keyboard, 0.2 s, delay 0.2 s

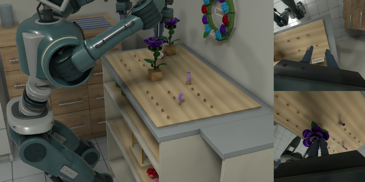R 84 497 1508, -2 100 1, 93 3 -36, 9. L -76 534 1815, 1 100 0, 19 0 98, 41. Base. Camera 713, -1 45 89, 100 2 0

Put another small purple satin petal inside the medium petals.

R> z15
